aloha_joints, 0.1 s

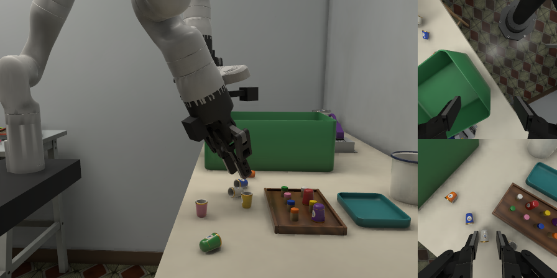R joints 14 44 -17 85 17 27 -2, 666 -41 66, 38 24 -89, 56 -83 2, 32. L joints 3 31 -3 80 -3 68 119, 572 264 167, 2 -8 -100, -83 55 -6, 85. Camera 654 -689 232, -6 98 -19, 100 6 0
[0.045, 0.538, -0.060, 1.399, -0.048, 1.182, 2.077, 1.00, 0.246, 0.770, -0.288, 1.479, 0.294, 0.463, -0.037, 0.37]

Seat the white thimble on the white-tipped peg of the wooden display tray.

[0.045, 0.539, -0.060, 1.398, -0.048, 1.184, 2.077, 1.00, 0.228, 0.786, -0.319, 1.455, 0.281, 0.495, -0.010, 0.37]
